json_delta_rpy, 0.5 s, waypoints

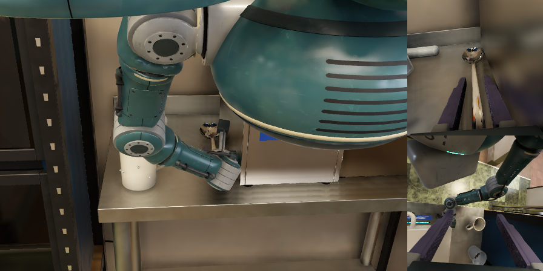R 256 69 385, -34 40 -85, 0 91 42, 80. L 439 76 14, 95 -5 -32, -5 -100 0, 32. Camera -544 209 560, 89 -10 -45, -10 -100 2

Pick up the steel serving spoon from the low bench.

{"right": {"position": {"x": 0.0, "y": 0.0, "z": 1.0}}, "left": {"position": {"x": 0.3, "y": -0.3, "z": 1.2}, "rotation": {"roll": 0.1, "pitch": 0.0, "yaw": 0.1}, "grip": 0.00}}
